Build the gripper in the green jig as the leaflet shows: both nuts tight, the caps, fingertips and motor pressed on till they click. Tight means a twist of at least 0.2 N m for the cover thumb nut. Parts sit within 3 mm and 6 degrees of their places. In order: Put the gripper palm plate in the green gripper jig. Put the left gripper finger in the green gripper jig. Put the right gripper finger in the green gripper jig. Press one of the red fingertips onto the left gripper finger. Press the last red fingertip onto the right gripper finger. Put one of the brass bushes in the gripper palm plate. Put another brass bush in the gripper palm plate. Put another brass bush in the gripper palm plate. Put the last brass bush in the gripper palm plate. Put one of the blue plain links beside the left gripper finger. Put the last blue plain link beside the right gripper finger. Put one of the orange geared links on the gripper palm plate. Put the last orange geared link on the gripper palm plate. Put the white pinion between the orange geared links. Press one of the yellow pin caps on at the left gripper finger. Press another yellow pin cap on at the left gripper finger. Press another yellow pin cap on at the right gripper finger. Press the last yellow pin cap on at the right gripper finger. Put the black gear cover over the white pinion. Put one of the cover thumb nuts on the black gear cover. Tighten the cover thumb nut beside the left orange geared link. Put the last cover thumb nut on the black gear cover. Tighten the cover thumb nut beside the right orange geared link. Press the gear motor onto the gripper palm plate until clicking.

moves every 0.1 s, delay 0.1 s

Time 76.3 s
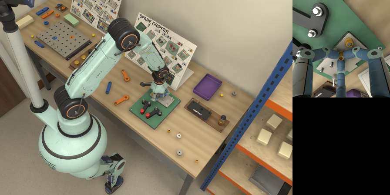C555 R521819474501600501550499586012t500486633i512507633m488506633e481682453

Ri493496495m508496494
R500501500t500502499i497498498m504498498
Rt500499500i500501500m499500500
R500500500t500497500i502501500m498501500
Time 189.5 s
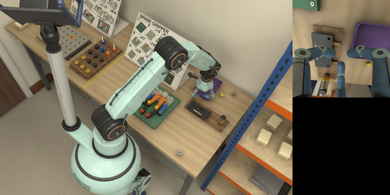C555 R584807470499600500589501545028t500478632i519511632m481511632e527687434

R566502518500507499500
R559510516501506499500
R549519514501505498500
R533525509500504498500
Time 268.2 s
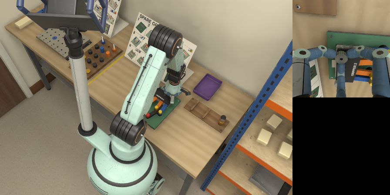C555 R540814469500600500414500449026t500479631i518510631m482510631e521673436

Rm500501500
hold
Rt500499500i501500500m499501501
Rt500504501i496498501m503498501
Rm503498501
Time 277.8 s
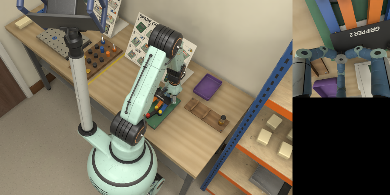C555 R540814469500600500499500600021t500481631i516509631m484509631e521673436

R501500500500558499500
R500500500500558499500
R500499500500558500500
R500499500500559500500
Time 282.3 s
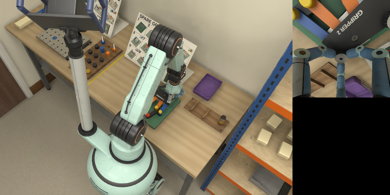C555 R540814469500600500527500596026t500478631i518510632m482510632e521673436

R500500500500444501500
R500500500500443501500
R500500500500442500500
R500500500500442500500
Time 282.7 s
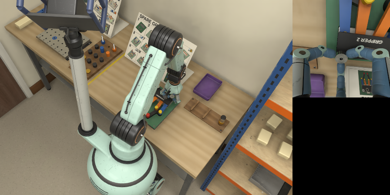C555 R540814469500600500445500584026t500478631i518510632m482510632e521673436

R500500500500443500500
R500500500500443501500
R500499500500443501500
R500500500501442500500
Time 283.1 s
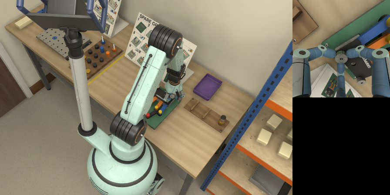C555 R540814469500600500401500513026t500478631i518510632m482510632e521673436

R500500500501443500500i501500500m500501500
R500500500500455500500
R500500500500479500500
hold
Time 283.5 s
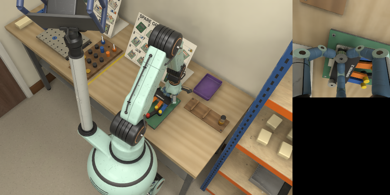C555 R540814469500600500422500438027t500478631i518510632m482510632e521673436

hold
R500500500500500500500t500500501i500501500m499500500
hold
Rt500504502i496498501m504498501
Rt500505501m504498501
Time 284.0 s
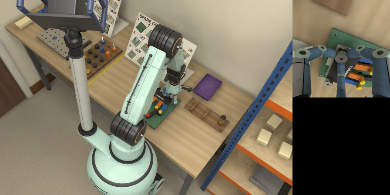C555 R540814469500600500425500434027t500478632i519511632m481510632e521673436

hold
Rt500501498i498499498m502499498
Rt500504496i493496494m507496494
Rt500508494i488493491m512494491
R500500500500513500500t500509495m512493492
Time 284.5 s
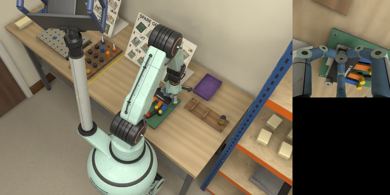C555 R540814469500600500425500434023t500481632i517510632m483509632e521673436

R500500500500536500500m511494493
R500500500500551500500
R500500499500557500500m510493493
R500499499499558500500
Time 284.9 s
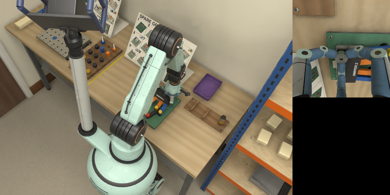C555 R540814469500600500403500474021t500482632i517509632m485510631e521673436

R500499500499557500500
R500500500500557499500
R500500500500556499500
R500500500500556500500
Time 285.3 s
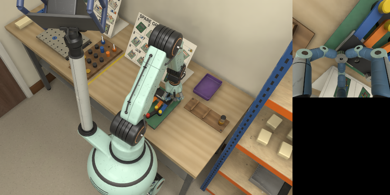C555 R540814469500600500418500558021t500482632i517509632m485510631e521673436

R500500500500558500500
R500500500500557500500
R500500501500557500500i488496493m509492493
R500500501500557499500
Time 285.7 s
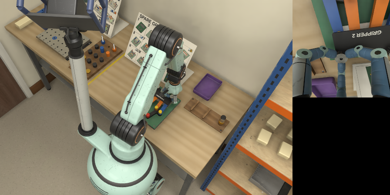C555 R540814469500600500490500600021t500482632i517508632m485510631e521673436

R500500500500556499500
R500500500500558500500
R500500500500558500500
R500500500500558500500
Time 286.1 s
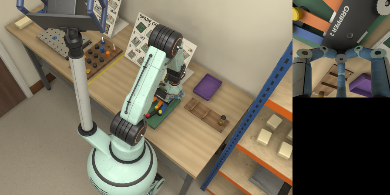C555 R540814469500600500569500572021t500482632i516509632m484509632e521673436

R500500500500558500500
R500500500500557499500
R500500500500557499500
R500500500500557500500
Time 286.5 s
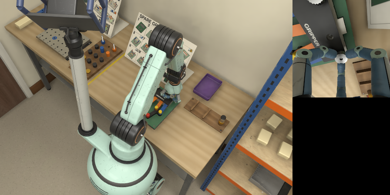C555 R540814469500600500600500493021t500482632i516509632m484509632e521673436

R500500500500557500500
R500500500499557500500
R500500500499558500500
R500500500500558499500
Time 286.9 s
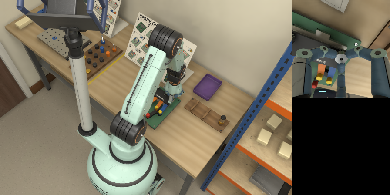C555 R540814469500600500561500421021t500482632i516509632m484509632e521673436

R500500500500557499500
R500500500500545500500
R500500500500522500500
hold
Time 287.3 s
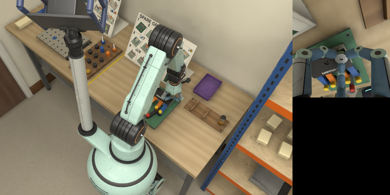C555 R540815469500600500485500401021t500482632i516509632m484509632e521673436

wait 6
Rt500504498i494498497m505496497
Rt500501500i499500500m501500500
Rt500498500i502501500m498501500
Rt500497500i502501500m498501500
R500501500
hold
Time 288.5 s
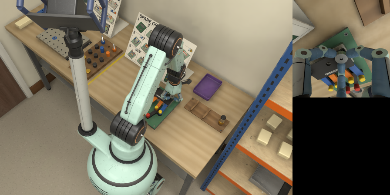C555 R540814469500600500480500402025t500479632i518510632m482510632e521673436

R500500500500487500500
R500500500500464500500m499500500
R500500500500448500500
R500500500500444500500
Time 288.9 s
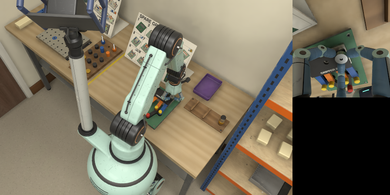C555 R540815469500600500505500400027t500478632i519510632m482510632e521673436

R500500500500443501500i501501500m499501500
R500500500500443501500t500499500
R500500500500444500500
R500500500500443500500
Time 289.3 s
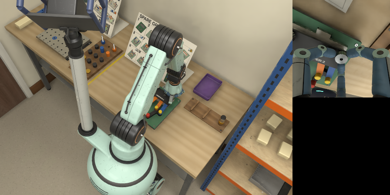C555 R540815469500600500579500439028t500478632i519511632m481511632e521674436

R500500500500443501500
R500500500500443501500
R500500500500443500500
R500500500500443500500
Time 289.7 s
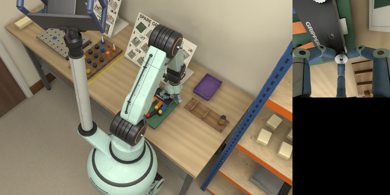C555 R540815469500600500598500521029t500477632i519511632m480511632e521674436

R500500500500442501500
R500500500500443501500
R500500500500443501500
R500500500500444500500
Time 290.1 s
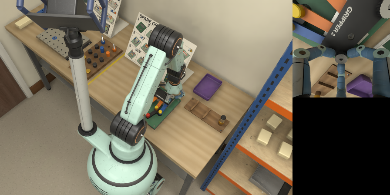C555 R540815469500600500547500588029t500477632i519511632m480511632e521674436

R500500500500443500500
R500500500500442500500
R500500500500442501500
R500500500500444501500
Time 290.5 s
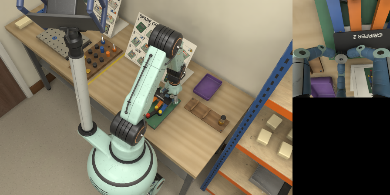C555 R540815469500600500463500593029t500477632i519511632m480511632e521674436

R500500500500442500500
R500500500500443500500
R500499500500443500500
R500500500500443501500
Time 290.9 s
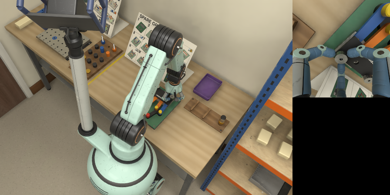C555 R540815469500600500405500532029t500477632i519511632m480511632e521674436

R500500500500442501500
R500500500501444500500
R500500500501456500500
R500500500500478500500
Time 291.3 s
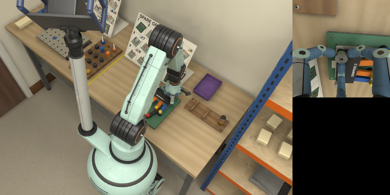C555 R540815469500600500414500450029t500477632i519511632m480511632e521673436

hold
hold
Rt500505500i496498500m504498500
hold
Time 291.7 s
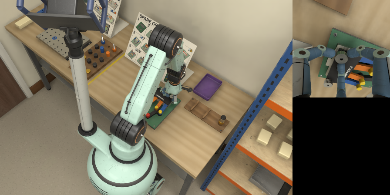C555 R540815469500600500425500434029t500477632i519511632m480511632e521673436

Rt500505500
Rt500499500i501500500m504498500
Rt500504497i494496496m506496496
Rt500509494i486492491m513492491
R500501500500503500500t500510494i485492490m513492490
R500500500500522500500i487493492m512493492
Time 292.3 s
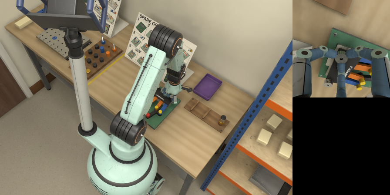C555 R540815469500600500425500434021t500482632i516509632m485509632e521674436

R500500500500542500500i488493492
R500500500500551500500i487493491m512493491
R500500500500554500500t500510493i485492489m514492489
R500500500499553500500t500512493i483491488m516491488
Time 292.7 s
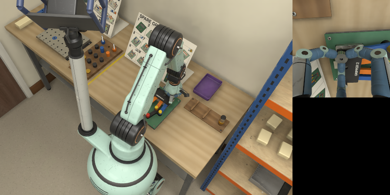C555 R540815469500600500402500481020t500482632i516509632m485509632e521674436

R500500500499553500500t500513492i482490487m516490487
R500500500500553499500
R500500500500554499500
R500500500500553500500
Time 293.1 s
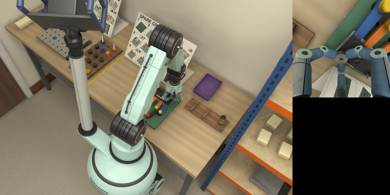C555 R540815469500600500418500558020t500482632i516509631m485509632e521674436

R500500500500553500500
R500500500500553500500
R500500500500553500500
R500500500500554499500
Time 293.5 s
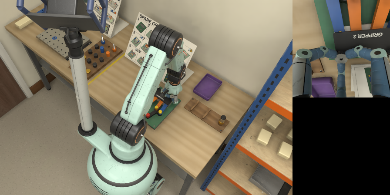C555 R540815469500600500484500599020t500482632i516509631m485509632e521674436

R500500500500549499500
R500500500500530500500
R500500500500511500500
Rt500511493i484492489m515491489
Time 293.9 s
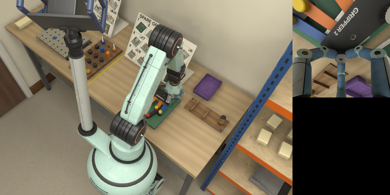C555 R540815469500600500549500587020t500482632i516509631m485509632e521674436

Rt500508495i488494492m511493492
R500500500500502500500
R500500500500512500500
R500500500499523500500
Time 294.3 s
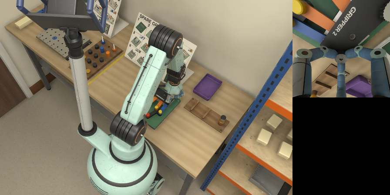C555 R540815469500600500552499586020t500482632i516509631m485509632e521674436

R500500500499527500500
R500500500500528500500
R500500500500529500500
R500500500500528500500
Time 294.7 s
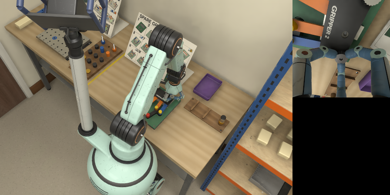C555 R540815469500600500580500560020t500482632i516508631m485509632e521674436

R500500500500528500500
R500501500500529500500
R500501500500528500500
R500500500500528500500t500510494i485494491m512491490
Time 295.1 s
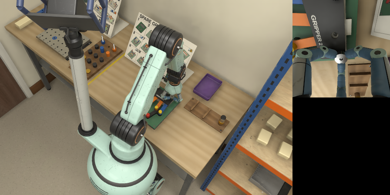C555 R540815469500600500598500521020t500482632i516508631m485509631e521674436

R500500501499529500500t500511493i483493489m514489489
R500501501499529500500t500513492i481493488m515488487
R500500500500529500500
R500500500500529500500m514487487
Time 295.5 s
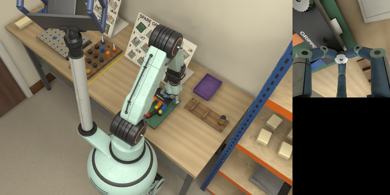C555 R540815469500600500598500479020t500482631i517507631m486510631e521674436

R500500501500528499500t500512492
R500500501500528499500
R500500500500521500500i481497488m513484487
R500500500500513500500i481499489m512482487
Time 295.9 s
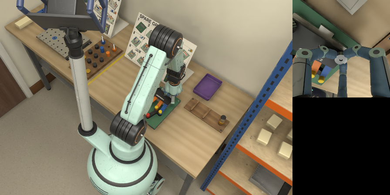C555 R540815469500600500580500440019t500482631i516504631m487513631e521674436

R500500500500511500500
R500500499500510500500i481502489m510479487
R500500499500510500500
R500500499500510500500i480503489m510478486
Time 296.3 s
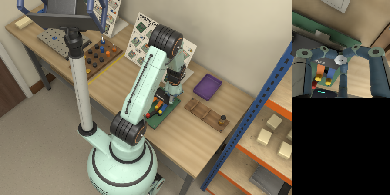C555 R540815469500600500569500428019t500482631i516503630m488514631e521674436

R500500500500500500500
Ri480504489m509477486
hold
hold
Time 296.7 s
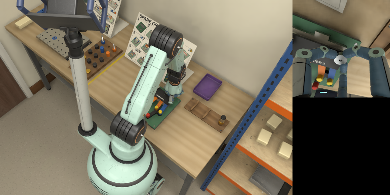C555 R541815469500600500567500426019t500482631i516504631m487513631e521674436

Rm509477486
Ri486496490m510479486
Rt500506497i492498496m506490494
R499501500t500499500i500499500m501501500
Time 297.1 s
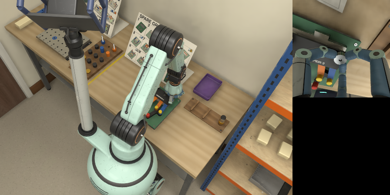C555 R541815469500600500567500426019t500481631i513510631m486511631e521674436

Rt500497500i501501500m500503500
R500500500t500495500i502502500m499504500
R502493499t500491501i508505500m494505500
R505483498t500493501i510505501m492504501
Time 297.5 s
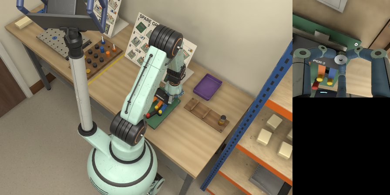C555 R540815469500600500567500425025t500478631i516510631m484512632e521674436

R512479493500494500500t500496501i508503501m493501501
R522484488500484500500i503501501
R533489482500473500500
R544492476500462500500
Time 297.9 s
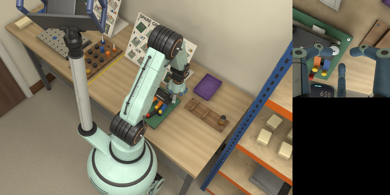C555 R546808466500600500575500433040t500472633i524515632m476515632e521669430

R550494473500456500500m500499500
R552495471500453500500
R552495472500453500500
R552494472500454500500
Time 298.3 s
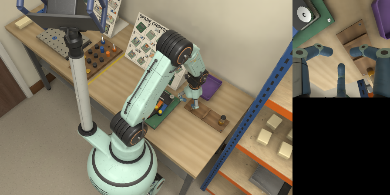C555 R567805454500600501599500490040t500472633i524514633m476514632e529670423

R552495471500453499500
R553494471500453499500
R549495473499456499500
R545496475499459499500
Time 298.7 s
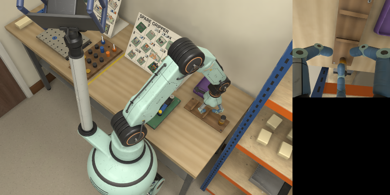C555 R590802442499600501583500556040t500472633i524514633m476514632e539673416

R534501480500469499500
R523507487500482500500
R512507494
R504504498499498499500
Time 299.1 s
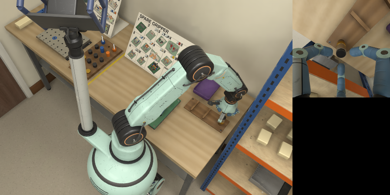C555 R605802433499600500549500587040t500472633i524514633m476514632e547678413

hold
hold
R500501501
R501508503
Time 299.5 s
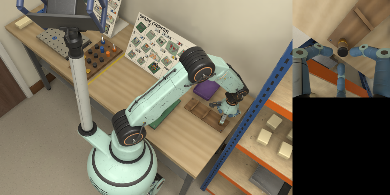C555 R606803432500600500547500588040t500472633i524514633m476514632e548679413

R502516504501500500500
R502520503
R501518501
R500511500
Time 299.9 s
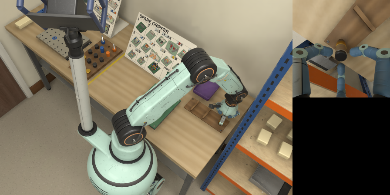C555 R607809433500600500547500588040t500472633i524514633m476514632e551682414

hold
hold
hold
Rt500506500i495497500m505497500
Rt500512500i490494500m510494500
